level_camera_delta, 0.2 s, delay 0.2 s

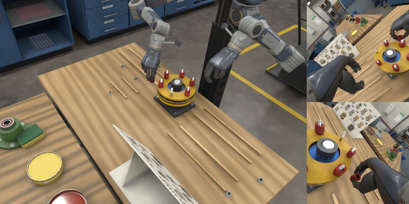R 26 786 991, 0 100 0, -38 0 -93, 17, tips 15 32 124, 23 64 126, 6 64 125, -10 42 56, -22 41 51. L 276 648 825, 0 100 0, 85 0 52, 33, tips 15 -23 124, 24 -71 125, 7 -71 125, -10 -40 66, -21 -39 59. Base. Camera 896, 3 70 72, 100 -4 0

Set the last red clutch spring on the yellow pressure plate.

R511416468500499500485t501512496i499493498m500494498r499501499l500500500 L500500500500500500499t500499500i500500500m500500500r500500500l500500500 B500500500
